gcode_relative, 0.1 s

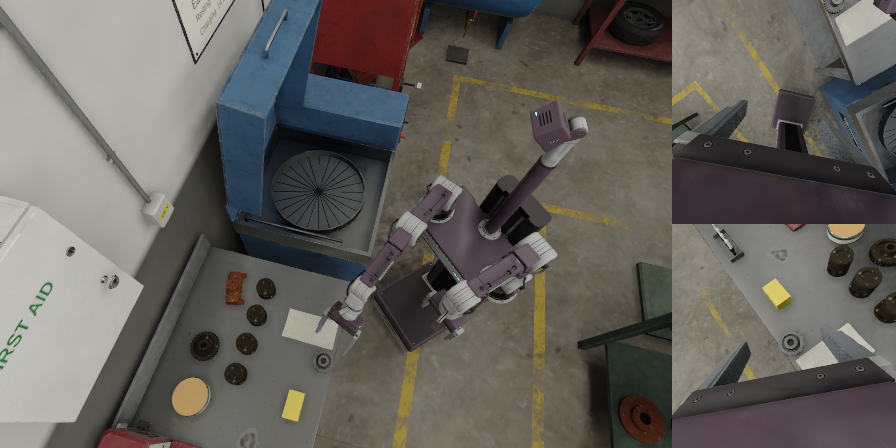R 688 46 1118, 55 22 -81, 35 -94 -1, 109. L 389 188 1306, 0 0 -100, 0 -100 0, 110. Camera 843 255 2526, -25 -38 -89, -86 51 3

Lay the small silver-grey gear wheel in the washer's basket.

T1 G91 G1 X0.4 Y0.0 Z-8.6
T2 G91 G1 X0.5 Y0.1 Z-8.4
